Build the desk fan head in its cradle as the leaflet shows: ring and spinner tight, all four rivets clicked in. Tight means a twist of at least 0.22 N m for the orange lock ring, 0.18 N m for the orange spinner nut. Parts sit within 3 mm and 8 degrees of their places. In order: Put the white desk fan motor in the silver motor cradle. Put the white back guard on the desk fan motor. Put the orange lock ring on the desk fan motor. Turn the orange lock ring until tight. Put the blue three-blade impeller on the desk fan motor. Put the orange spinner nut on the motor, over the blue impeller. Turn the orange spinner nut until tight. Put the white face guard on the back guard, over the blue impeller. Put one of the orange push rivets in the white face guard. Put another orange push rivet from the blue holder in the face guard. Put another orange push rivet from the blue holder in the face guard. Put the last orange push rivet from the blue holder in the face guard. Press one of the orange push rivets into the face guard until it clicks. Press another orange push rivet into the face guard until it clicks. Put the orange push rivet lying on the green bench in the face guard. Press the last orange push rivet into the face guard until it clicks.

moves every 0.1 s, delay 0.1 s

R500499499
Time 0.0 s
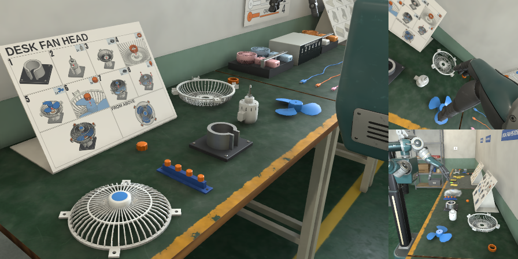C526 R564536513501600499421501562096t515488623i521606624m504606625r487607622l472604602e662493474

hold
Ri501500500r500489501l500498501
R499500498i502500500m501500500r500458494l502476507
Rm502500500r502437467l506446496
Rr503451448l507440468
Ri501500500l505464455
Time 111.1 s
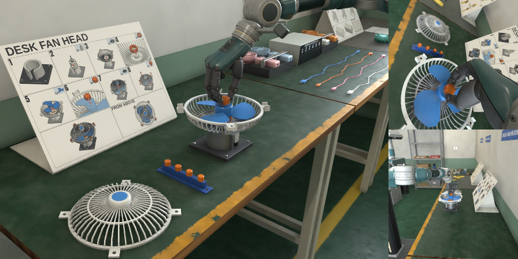C526 R519583477501600500406501465018t513527624i524560625m506560626r490543556l478542551e614519519

R500500498500536500500e497500499
R500500498501538500500t505522494i498491497
R500500497501542500500
R500500497500547500500
R500500497500550500500
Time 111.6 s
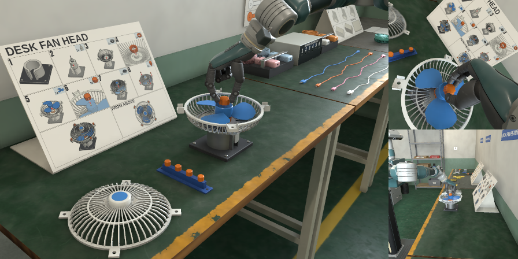C526 R519583477500600499412500547018t515527625i524561625m506560626r490543556l478542551e607519516

R500500497501551500500e459499482
R499501497501551499500
R499501497500552499500e457502475
R500501497500552499500e459492471
R500501497500551498500e462488469
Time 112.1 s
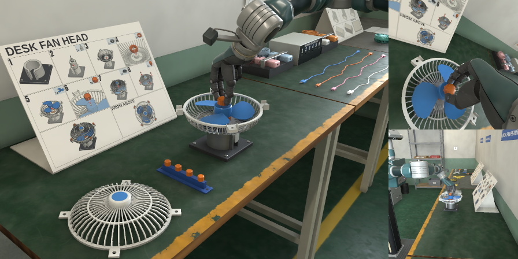C526 R519583477499600500478500598018t515527625i524561625m506560626r490543556l478542551e586518505

R500501497500551498500e467486469
R500502497500552499500e471482468
R500502497500552499500e474478466
R500502497500549499500e480487472
R499501497499532500500
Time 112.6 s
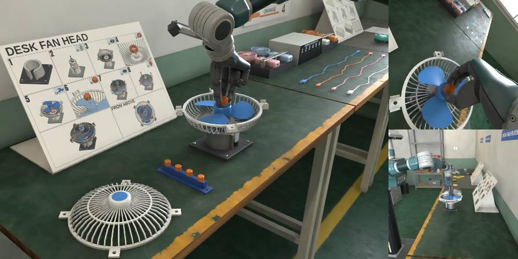C526 R519583477500600502571498571018t516527625i524561625m506560626r490543556l478542551e571509489

R500501497499513500500
Re498499497
hold
hold
hold
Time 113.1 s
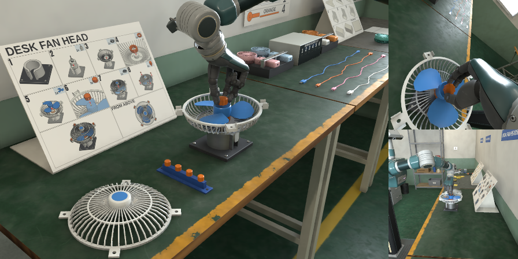C526 R519583477500600502575499566018t516527625i524561625m506560626r490543556l478542551e570508487

R500500499500500500500
Rt501521493i498490496m500489495
hold
hold
R500500499500500500500
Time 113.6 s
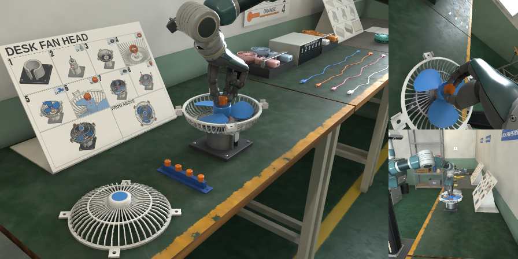C526 R519583478501600502575498566019t516526625i523560625m506560626r490543556l478542551e570508488

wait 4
R500500497499499500500t500511497i499495498m500495498
R500501496499498500500t500501500i500499500m500499500
R499501496499497500500t500499500i500501500m500501500
R499501497499493500500t500498500i500501500m500501500
R500501497500476500500t500498500i500502500m500501500
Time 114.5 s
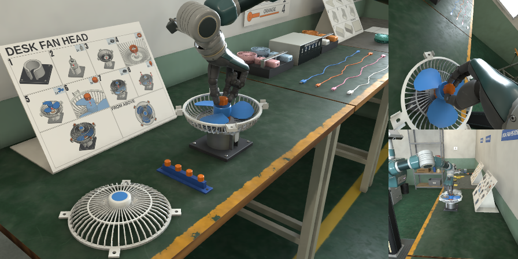C526 R519583477501600501572499569022t516525625i524563625m506562626r490543556l478542551e571508488

R500501498500459500500t500497500i500502500m500502500
R500500498500450500500t500493500i500509500m500512499r500498504l500499503e518484514
R501499499500449500500t500496500i499510500m500513499r500499503
R501499499500449500500i499509500m500508500r500498507l501498506e527485520
R501499499500449500500t500501500i500503500m500501500r500499505
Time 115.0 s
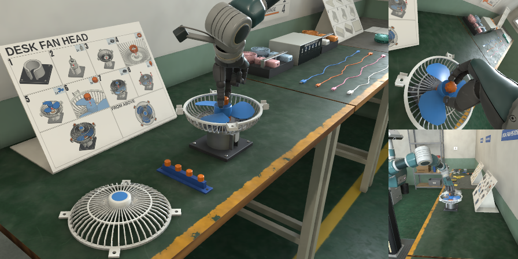C526 R518583477501600500501500600039t515519625i523573625m506574625r490542559l478541554e581500495

R501499499500449500500i500499500r500500504l500500503e534492525
R501499499500450500500r500500502l500500502
R500499499500450500500r500500502e539500526
R501500499499450500500
R501500500499450500500r500499501l500500501e537504520
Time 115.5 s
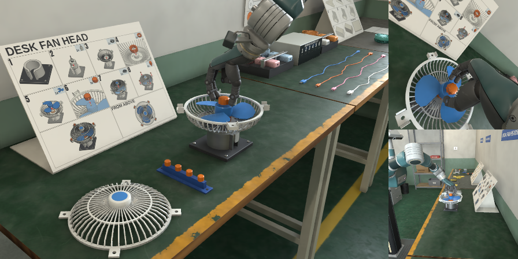C526 R519583477502600501419501558038t515520625i523573625m506574625r490541565l478539559e601499508

R501500500499452500500e528497511
R500499500500460500500e517492503
R499499500500468501500
R498499500499472501500l501500500e508510507
R499499501499473500500e510530515
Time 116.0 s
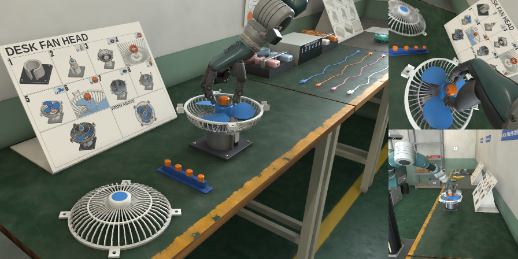C526 R519583477501600501401501486038t515520625i523573625m506574625r490540566l478539559e610498512

R499499500500472500500e511548519
R500500500500470500500e507556516
R500500500500468500500e501556510
R500500499500462500500
R500501499500455500500
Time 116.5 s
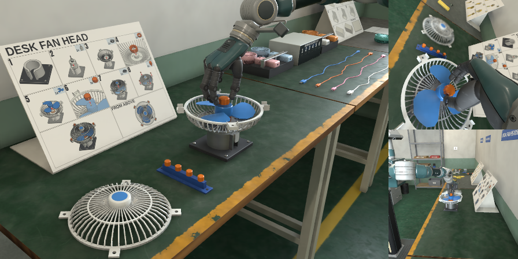C526 R519583477501600500424501435038t515520625i523573625m506574625r490540566l479539559e611524518

R500500498500451500500
R500500498500449500500
R500500499501449500500
R499501499501450500500e456500475
R500500498501466499500
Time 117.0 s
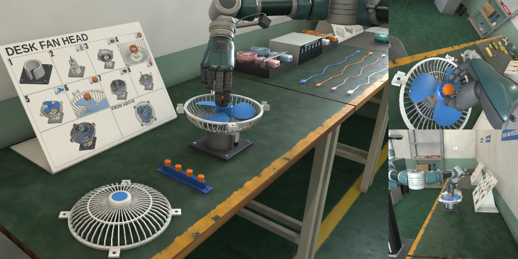C526 R519583477500600499514499401038t515520625i523573625m506574625r490540566l479539559e591532509

R500499498501486499500
R501499500
hold
hold
hold
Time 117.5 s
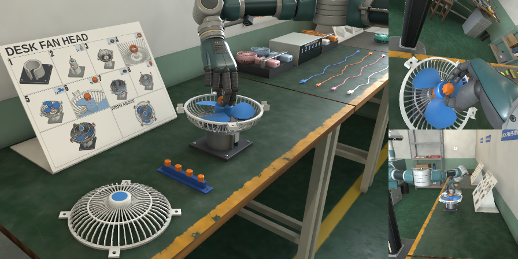C526 R519583477501600500526499404038t515520625i523573625m506574625r490540566l479539559e588531507

R499500498
R499500498
hold
hold
R502500500501507500500t500502500i500499500m501498500
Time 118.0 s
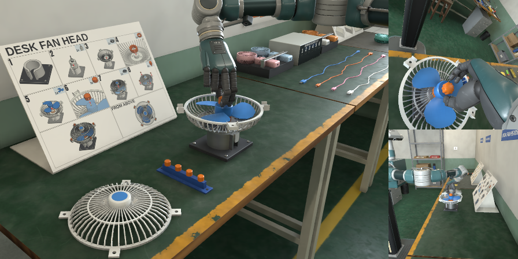C526 R518583477501600500526500404038t515520625i523573625m506574625r490540566l479539559e587531507

R504500502501512501500t500506500i500495500m501495500
R504500502500509501500m500495500
Rt499505500i500495500m500495500
R499500498500501500500t499505500i500495500m500495500
Rt500505500i500495500m500495500
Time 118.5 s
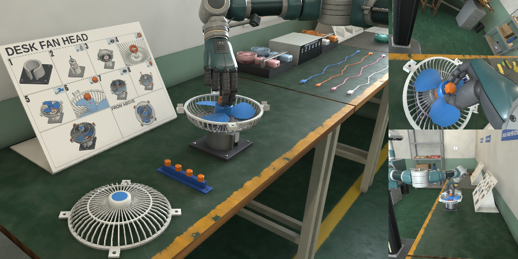C526 R519583478500600501514501401024t515527625i523567625m507567625r490540566l479539559e591531509

Rt500500499i500495500m500495500
R501499499500503500500t500502499i500499500m500499500
R500500499500521500500t500511497i500497499m500497498r500501499l500500499
R500500499500541500500t501519495i499494498m499494497r500500497l500500497e534495519
R502499500500551501500t503522493i499491497m499490496
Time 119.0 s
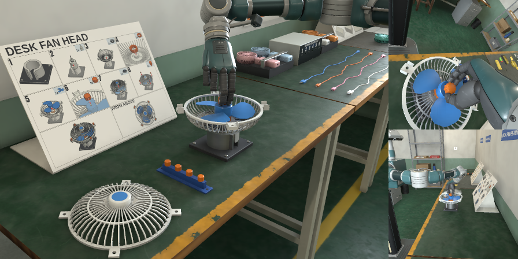C526 R519584478501600501484501401020t514529624i524564625m506565625r490540564l479539558e599531513

R501499499500551501500t503520494r500500497l501500497
R500499498500547501500m500489496r500500497e532483511
R500498498500543501500r500500497l501501498e522470505
R500498498500539501500r500500497l500500498
R500499497500535501500e507468497
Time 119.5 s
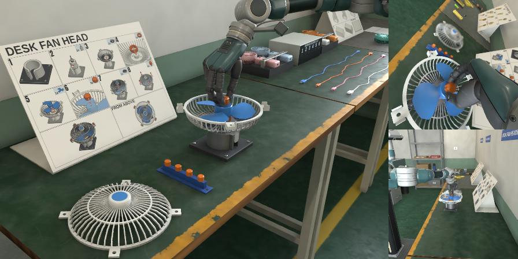C526 R519584478501600501419501442019t515530624i524564625m507565625r490540560l479540555e614519518

R500499498500532501500i498491497r500501497l500500498
R501499497500532500500e499487497
R501499497500535500500e497509501
R500499498500538501500t504519494r499501499l500501499
R499499499500542501500
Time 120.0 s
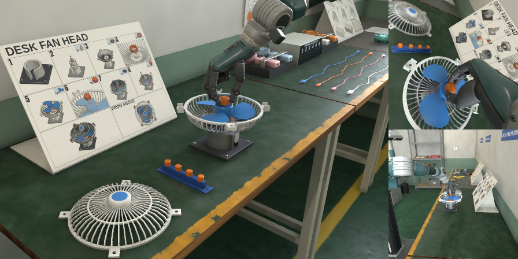C526 R520584478501600501400501501019t514530624i523564625m507565625r490541557l479540552e613514517

R499499498500547500500
R499499498500551500500r500502499l500501499
R499499498500552500500
R499499498500552500500e456502477
R500499499500553500500
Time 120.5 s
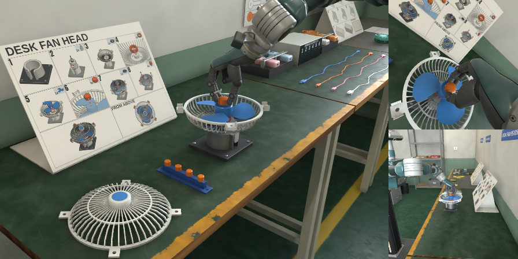C526 R519584478500600500446500584019t515530624i523564625m507565625r490543556l478542551e594515509

R500500498500553499500e460503473
R501500498500553499500e463496470
R501500498500553499500e468495471
R501500498500552499500e472489470
R501500499500552498500e475485469
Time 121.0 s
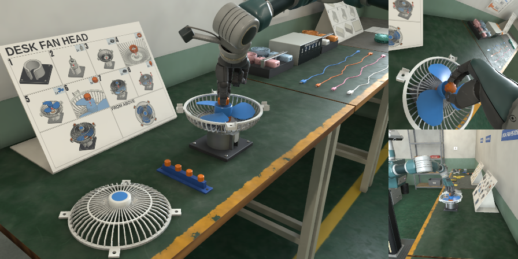C526 R519584478499600501539500592019t515530624i523564625m507565625r490543556l478542551e576513495

R501500498500553499500e479487471
R500500498499543499500e485492478
R500500498499522500500
hold
hold
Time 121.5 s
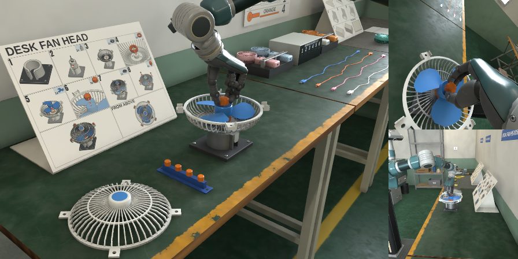C526 R519584478500600501584500555019t516530624i523564625m507564625r490543556l478542551e570508486

hold
hold
Rt501516496i499493498m499492497
R500500499500499500500t500506499i500497499m500497499
R500500499500497500500t500499500i500501500m500501500
R501500498500493500500t500499500i500501500
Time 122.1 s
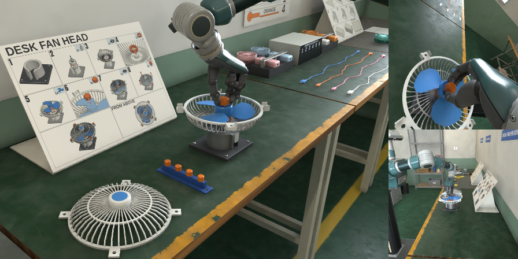C526 R519584478500600500582500557021t516529625i524565625m506565625r490543556l478542551e570508487

R501500498500476500500t500498500i500501500m500502500
R500500499501458500500t500498500i500502500m500502500e510484505
R500499499501449500500t500495500i500505500m500505500r500500501l500500501
R501498498501448499500t499493500i499508500m500506500r500498504l500498504
R501499498500449499500i500505500r500499503l500499503e525494524
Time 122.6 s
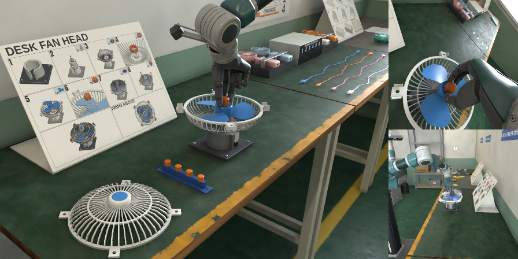C526 R519584478501600501514499599035t515522625i523573625m506572625r490542558l478541553e577501491

R501499499500449500500r500498506l501498505
R501499500500448500500r500500504l500500503
R501499499500448500500r500500504l500500503
R501499499500449500500r500500502e539499526
R500499499500449500500r500500502l501500501
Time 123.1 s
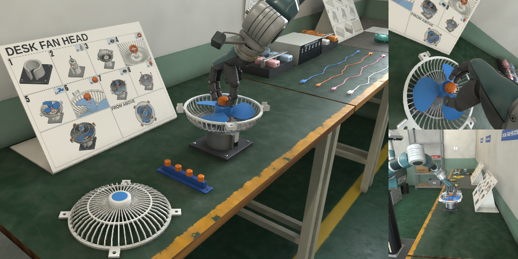C526 R519584478501600501433500574038t515520625i524573625m506573625r490541564l478540558e595500505

R500499500500448500500l501500501e540504522
R500500500500450500500r500499501
R500500500499458500500r500499501l500499501
R500500500499467500500e515499505
R500499500499471500500
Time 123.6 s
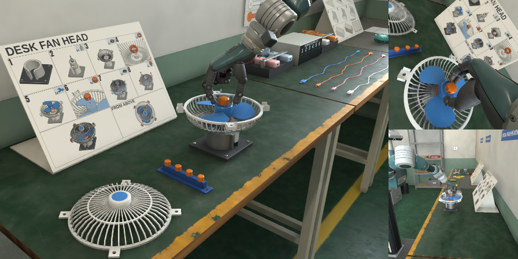C526 R520584478501600501400501494038t515520625i524573625m506573625r490540566l478539559e610501512

R499499500500472500500e508511507
R499499501500472501500e509533514
R499500500500472501500e508547516
R500500500500471500500e503551512
R500500499500465499500e497554507
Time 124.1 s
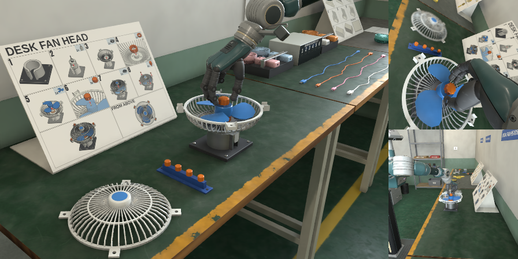C526 R519584478500600501414501449038t515520625i524573625m506573625r490540566l478539559e614517518

R500500499500459499500e487553501
R500501500500454500500
R500501499501450500500
R500500498501448500500
R499499498501448499500e455502477
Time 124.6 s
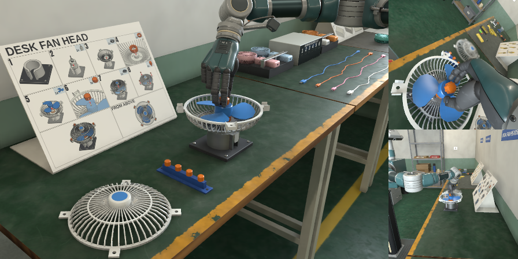C526 R519584478500600501483501402038t515520625i524573625m506573625r490540566l478539559e600535514

R499499498500459499500
R500499498501480500500
R501499499501495500500
hold
hold
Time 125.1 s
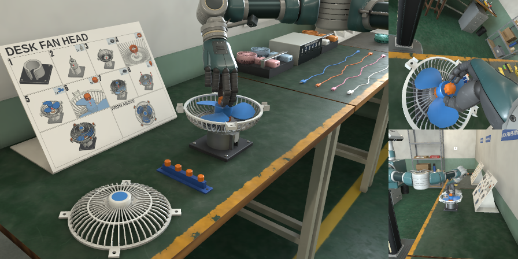C526 R519584478500600500520500402038t515520625i524573625m506573625r490540566l478539559e590534509

R499500499501504499500t500506500i500495500m500495500
R499500499501507499500
R500500500501506500500t500506500i500495500m500495500
Rt500505500i500495500m500494500
Rt500505500i500495500m500495500
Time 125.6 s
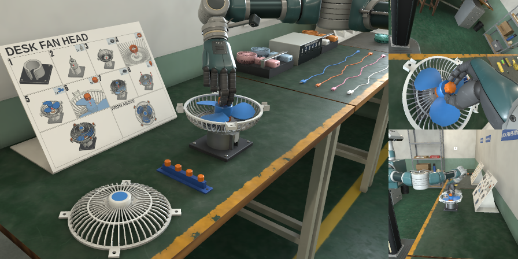C526 R519584478501600501512501401024t515527625i524567626m506567626r490540566l478539559e592534510

R500499498t500505500i500497500m500499500
Rt500503499m500497499
R500500499500504500500t501510496i499495498m500494497r500500498l501500499
R500500499501523500500t501517494i498491497m499490496r500500497l501500497
R501499499501544501500t502520494i498490497m499490496r500500497e537495520
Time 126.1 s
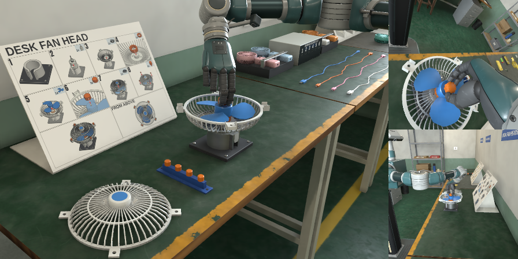C526 R519584478501600502489502401019t515530624i524565625m506564625r490540563l479539557e595534511

R502499499500553501500r500500497l501500497
R501499499500553501500r500500497e540485516
R500498498500547501500i499490497r500500497l501501498e530476510
R500499498500542502500r500500497l500500498
R500499498500539502500
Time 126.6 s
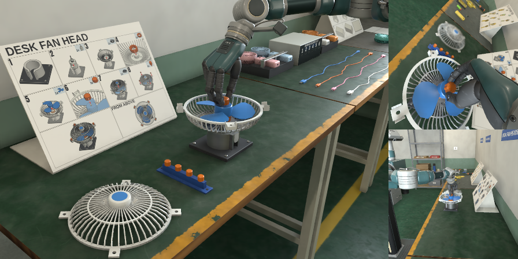C526 R519584478501600501416502446019t515531624i524565625m506564625r490540559l479539554e613525519

R500498498500536501500r500501498l500501498
R500499498500535500500
R500499497500535500500e498496499
R500499498500538501500r499501499l500501499
R499499498500541501500
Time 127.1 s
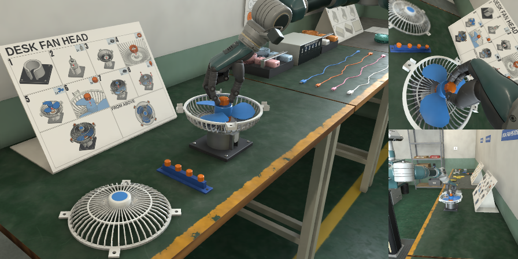C526 R519584478501600501400501503019t515531624i524565625m506564625r490541557l479541552e614519518

R499499498501544501500
R499499498501549500500r500501499e466496487
R499499498500554500500
R499499498501557500500
R500499499501557500500e453503473
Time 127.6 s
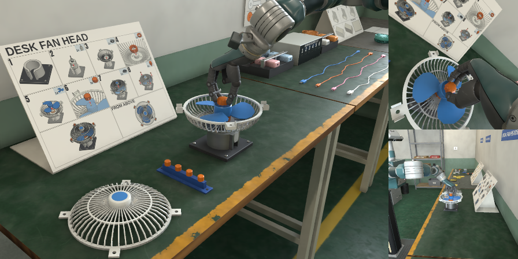C526 R519584478501600500442500582019t514531624i524565625m506564625r490542556l479541551e595519510

R500500499501557500500e457494470
R500500499501557499500e460489467
R501500499501557499500e465483465
R501500499500556499500e470481465
R501500499500556499500e475482466
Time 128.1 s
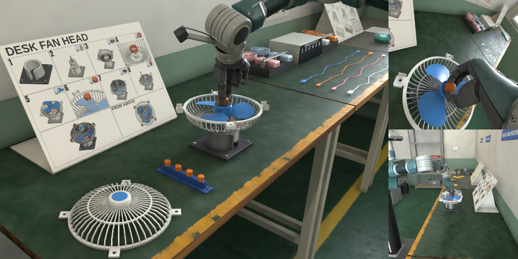C526 R519584478500600501551499586019t514531624i524565625m506564625r490542556l479541551e575512494

R501500499500552500500e480493474
R500499499500532500500
R501500499
hold
R501500498500500499500
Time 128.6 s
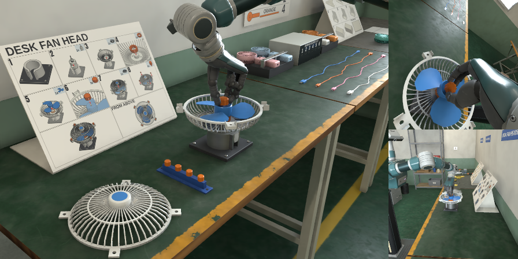C526 R519584478500600501580499561019t514531624i524565625m506564625r490542556l479541551e571510487

hold
Rt504518494i498490497r500501499
hold
hold
R501499500
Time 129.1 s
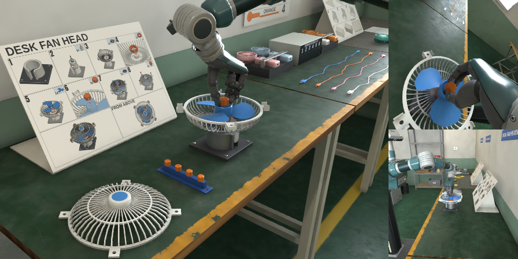C526 R519584478501600501580498561019t515531624i523565625m506564625r490543556l479541551e570511487

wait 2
Rm500492497
Rt502509498i499495499m500496499
R501500499500499500500t500499500i500501500m499500500
R501500499500497500500m500501500
R501500499500493500500t500499500i500502500m500502500
R501500499500476500500t500499500i500502500m500502500
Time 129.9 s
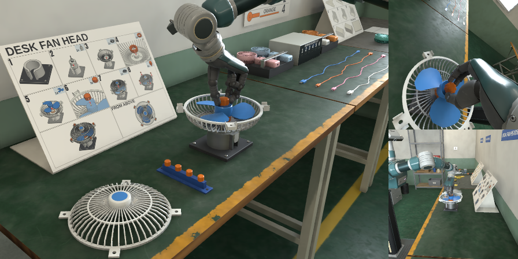C526 R519584478501600501576499565023t515528624i523567625m505565625r490543556l479541551e571510488

R501499499500458500500t500497500i500503500m500503500e512484508
R501499499500450500500t500492500i500506500m500507500r500498503l500498502
R501499498500448499500t500493500m501506500r500498506l500498505
R501499498500448499500t500496500r500499504l501498505e525486518
R500499499500449500500r500500503l500500502
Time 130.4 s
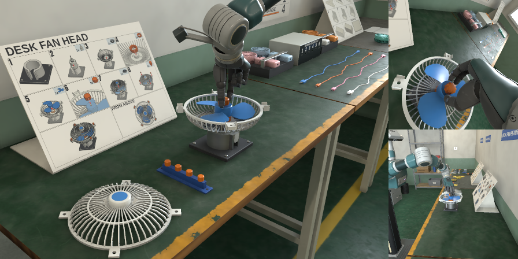C526 R519584478501600501498499600037t515521624i523573625m506573625r490541561l479539555e581502495

R501499499500449500500r500500502l500500502e534491524
R501499499500448500500
R501499499500448500500r500500502e540499526
R501500500499449499500r500500502l501500502
R500500499499450499500r500500502
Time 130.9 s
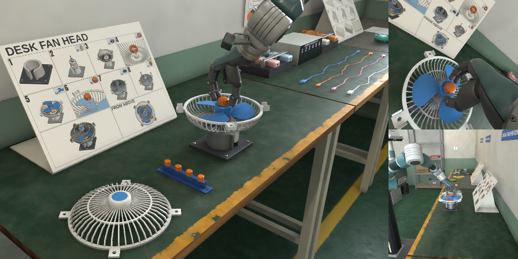C526 R520584478501600502422500562038t515520624i523573625m506573625r490541563l478539557e601499508

R500500500499451500500r500500502l500500502e530501513
R500500500499459500500l500500501
R499498500499468500500e512496503
R499499500499472500500
R499499500500472501500e509523512
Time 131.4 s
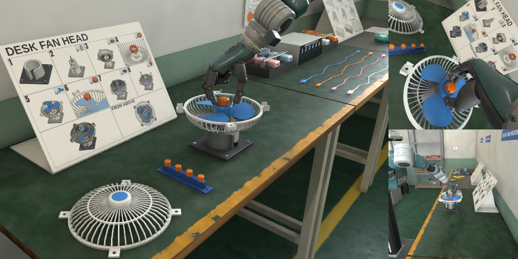C526 R520584478502600501401502490038t515520624i523573625m506573625r490541566l479539560e611499512

R499500500500471500500e509544518
R500500500500470500500e507553517
R500500499500469500500e502555512
R500500499500463499500e492555505
R500501500500455499500
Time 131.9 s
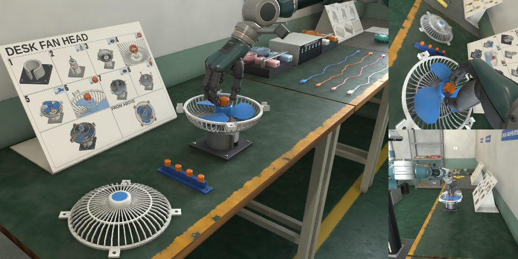C526 R519584478501600501421502438038t515520624i523573625m506573625r490541566l479539560e612525518

R500501499500450499500
R500500498500448500500
R499500498500448500500e455506479
R499500498501449499500
R500499498501463499500
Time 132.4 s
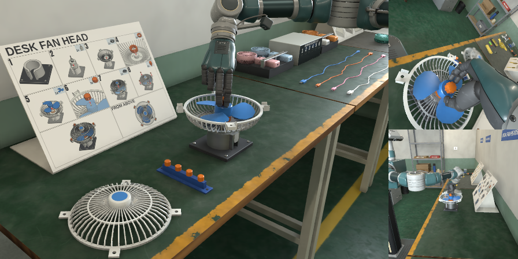C526 R519584478500600500512500401038t515520624i523573625m506573625r490541566l479539560e592533510

R500499498501484499500
hold
R501500500501500500500
R500500499
hold
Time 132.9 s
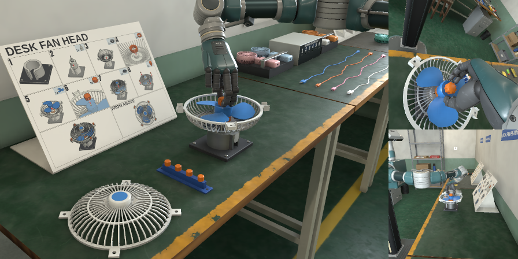C526 R519584479501600501526500403038t515520624i523573625m506573625r490541566l479539560e589534508

hold
R500499498500506500500t500504500i500496500m500496500
R500499498500512500500t500505500i500495500m500495500
R500500498500509500500t500505500i500495500m500495500
R500500498t500505500i500495500m500495500
